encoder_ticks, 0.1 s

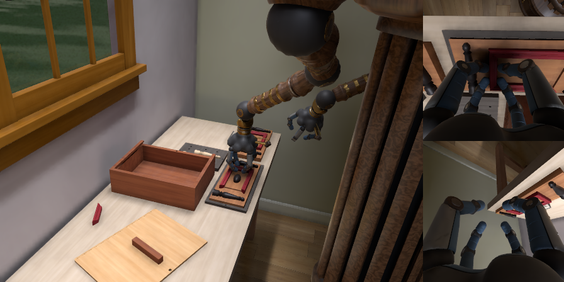R joints 64 73 -130 104 18 -52 49, 683 -385 143, 56 -13 -82, 73 54 41, 60, tips 0 -40 179, 40 0 179, 0 40 179, -39 0 179. L joints -59 69 123 66 -78 -52 -18, 653 -42 40, 2 -2 -100, -100 -1 -2, 33, tips 0 27 178, 26 0 179, 2 -26 179, -25 1 178. Torso joints 569. Base. Camera -463 712 867, 78 -42 -46, -45 -89 5
2771,2882,574,3228,2248,1454,2607,60,0,-40,179,40,0,179,0,40,179,-39,0,179,1380,2828,3445,2802,1157,1461,1842,33,0,27,178,26,0,179,2,-26,179,-25,1,178,569,0,0,2048

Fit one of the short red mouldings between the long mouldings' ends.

2771,2882,574,3228,2248,1454,2607,60,0,-40,179,40,0,179,0,40,179,-40,0,179,1379,2830,3444,2806,1159,1460,1838,45,0,32,178,32,0,179,1,-33,179,-32,0,178,569,0,0,2048
